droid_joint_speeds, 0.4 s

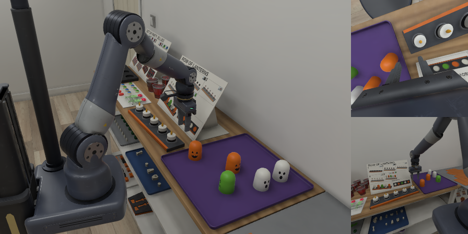R joints -28 33 90 0 57 17, 451 208 114, 1 0 -100, -19 98 0, 47. Torso joints 518. Base. Camera 108 -792 738, 26 84 -48, 96 -28 2

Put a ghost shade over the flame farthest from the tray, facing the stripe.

[0.46, 0.16, -0.33, -0.01, 0.11, -0.50, 0.35, 0.000, 0.000, 0.000, 0.000]
